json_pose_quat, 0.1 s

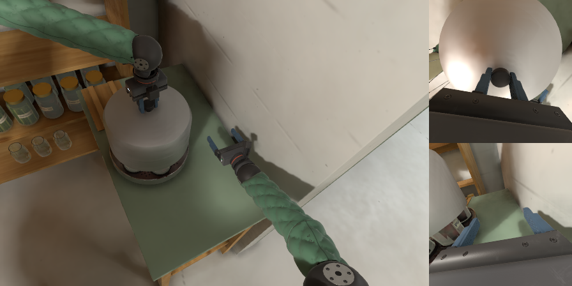R 954 42 932, 43 89 -17, 90 -44 0, 96. L 763 236 1108, 0 0 -100, 96 -27 0, 37. Base. Camera 374 -191 1811, 51 22 -83, 61 -78 16
{"right": {"position": [0.954, 0.042, 0.932], "rotation": [0.341, -0.648, -0.405, -0.547], "gripper": 0.096}, "left": {"position": [0.763, 0.236, 1.108], "rotation": [0.001, 0.798, 0.602, 0.000], "gripper": 0.037}, "base": [0.000, 0.000, 0.000]}

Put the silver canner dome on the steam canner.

{"right": {"position": [0.955, 0.042, 0.933]}, "left": {"position": [0.763, 0.236, 1.087], "gripper": 0.000}}
